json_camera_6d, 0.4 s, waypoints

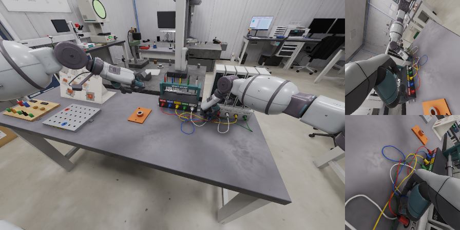R 255 6 775, 36 63 69, -92 9 39, 0, tips 23 46 132, 27 72 136, 9 56 79. L -186 -117 570, 15 33 93, -99 12 11, 9, tips 25 -37 133, 26 -79 135, 9 -54 93. Base. Camera 534, 0 -76 -65
{"right": {"position": [0.255, 0.006, 0.775], "rotation": [-0.191, 0.769, -0.610, -0.915, 0.085, 0.394], "gripper": 0.000, "thumb": [0.023, 0.046, 0.132], "index": [0.027, 0.072, 0.136], "middle": [0.009, 0.056, 0.079]}, "left": {"position": [-0.186, -0.117, 0.570], "rotation": [0.072, 0.938, -0.339, -0.986, 0.117, 0.115], "gripper": 0.009, "thumb": [0.025, -0.037, 0.133], "index": [0.026, -0.079, 0.135], "middle": [0.009, -0.054, 0.093]}, "base": [0.000, 0.000, 0.000]}

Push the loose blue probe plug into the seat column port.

{"right": {"position": [0.258, 0.002, 0.782], "rotation": [-0.214, 0.812, -0.543, -0.909, 0.038, 0.416], "gripper": 0.000, "thumb": [0.028, 0.070, 0.118], "index": [0.033, 0.047, 0.119], "middle": [0.009, 0.055, 0.079]}, "left": {"position": [-0.186, -0.117, 0.571], "rotation": [0.072, 0.938, -0.340, -0.986, 0.117, 0.115], "gripper": 0.009, "thumb": [0.024, -0.036, 0.133], "index": [0.026, -0.080, 0.135], "middle": [0.009, -0.054, 0.092]}, "base": [0.000, 0.000, 0.000]}
